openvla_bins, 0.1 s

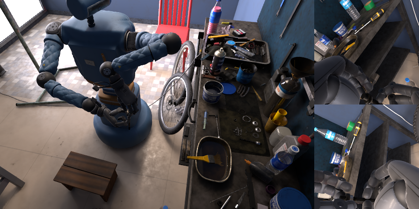R -135 59 987, 97 -20 12, 23 95 -23, 0, tips 17 36 107, 24 52 109, 6 45 63, -14 43 56. L -141 32 952, 0 65 76, -79 -47 39, 23, tips 16 -27 123, 25 -67 124, 6 -66 124, -13 -41 64. Camera 876, 0 -65 -76

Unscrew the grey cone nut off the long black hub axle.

128 128 128 128 128 128 0 128 128 128 128 128 128 128 128 128 128 128 128 128 128 128 128 153 158 62 128 128 128 128 128 128 128 128 128 128 128 128
